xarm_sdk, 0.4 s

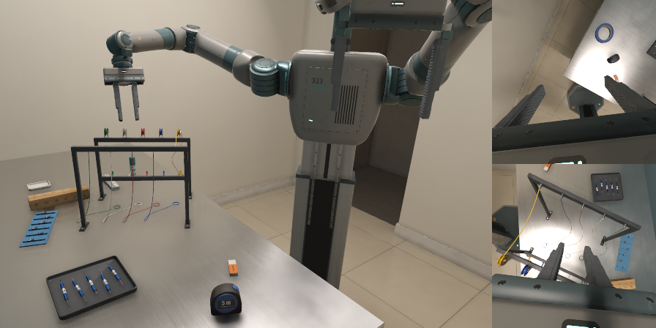R 266 -670 340, 33 26 -91, 62 -78 0, 42. L 707 79 515, 0 0 -100, 0 -100 0, 128. Base. Camera 1322 15 617, -91 -23 -34, -26 97 3
right.set_servo_cartesian([265.6, -670.3, 340.4, 179.8, -24.9, 38.6])
right.set_gripper_position(278)
left.set_servo_cartesian([707.0, 79.3, 514.5, 179.9, 0.0, 0.1])
left.set_gripper_position(850)
base.move(0.0, 0.0, 0.0)

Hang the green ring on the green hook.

right.set_servo_cartesian([269.7, -674.9, 337.1, 180.2, -24.8, 38.5])
left.set_servo_cartesian([710.6, 74.5, 512.0, 180.0, 0.1, 0.1])
base.move(-0.1, -0.1, 0.0)
